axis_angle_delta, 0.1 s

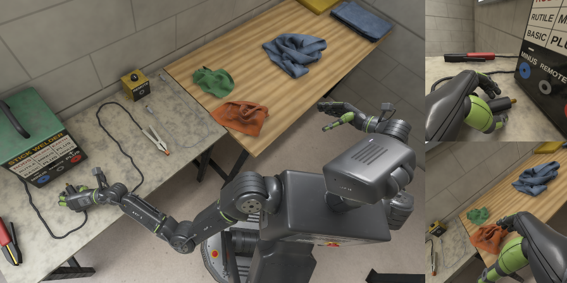R 360 -56 334, -3 85 -53, 99 -6 -15, 96, tips 15 -12 123, 21 106 124, 4 106 125, -13 107 122, -28 104 102. L 61 846 18, 41 60 -69, 70 -69 -19, 37, tips 16 -22 124, 23 -74 125, 6 -74 125, -10 -40 66, -22 -39 59. Base. Camera -175 404 1022, 47 -8 -88, 8 -99 13

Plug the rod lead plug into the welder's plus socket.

right position: 0.0 0.0 0.0; rotation: 0.83 0.55 0.06 0.1
left position: 0.0 0.0 -0.2; rotation: -0.89 0.17 0.42 0.2; gripper: 4.1; thumb: -0.1 0.3 0.0; index: 0.0 -0.1 0.0; middle: 0.0 0.0 0.0; ring: 0.0 0.0 0.0; little: 0.0 0.0 0.0
base: 0.0 0.0 0.0
